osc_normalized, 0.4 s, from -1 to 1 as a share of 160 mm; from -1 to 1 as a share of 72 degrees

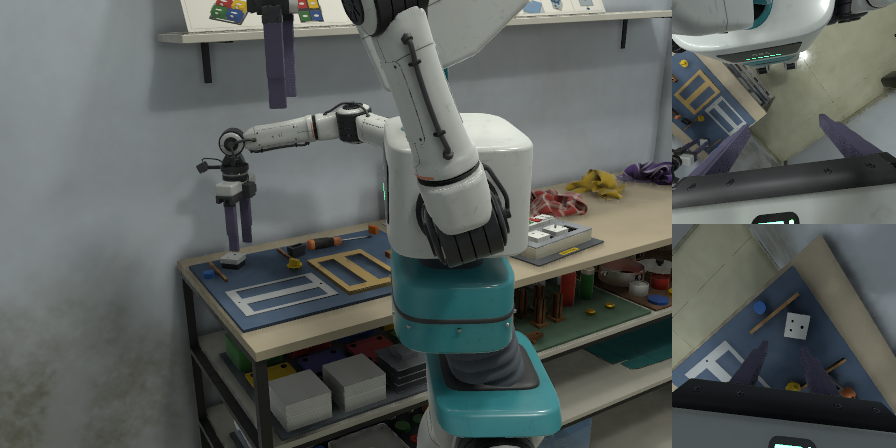R 503 -503 88, 0 0 -100, -29 -96 0, 59. L 302 37 517, 0 0 -100, 0 100 0, 128. Base. Camera 173 1052 634, 5 -95 -31, -100 -4 -4

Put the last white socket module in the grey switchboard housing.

[0.145, -0.146, -0.011, 0.000, 0.000, 0.000, 0.08, 0.000, 0.000, 0.000, 0.000, 0.000, 0.000, -1.00, 0.000, 0.000, 0.000]
